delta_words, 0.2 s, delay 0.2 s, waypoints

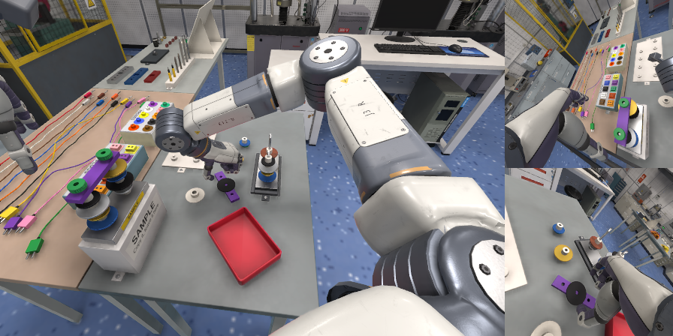R -79 476 464, 0 100 0, 87 -1 49, 42, tips 15 8 117, 15 87 118, 6 43 77, -10 40 66, -21 39 59. L -327 210 267, 0 100 0, 58 0 -81, 96, tips 15 12 123, 21 -106 124, 4 -106 125, -13 -107 122, -28 -104 102. Base. Head -36 45. Camera 538, 0 70 71, 100 0 0

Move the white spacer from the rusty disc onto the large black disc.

R right 0 tipaway 0 open 36t500483506i505516506m499540545r500500499l501501500 L right 0 B500500500
